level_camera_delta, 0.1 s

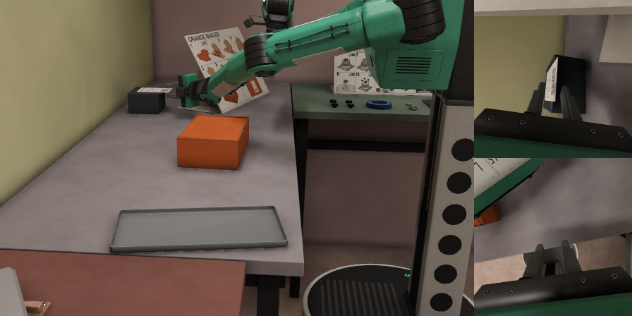R 111 285 1671, -9 100 -1, 13 2 99, 30. L -233 385 1863, -75 14 64, 11 99 -9, 27. Base. Camera 465, 0 32 95, 100 -1 0

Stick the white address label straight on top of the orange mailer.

R500500500 L499501501500500500474 B500500500
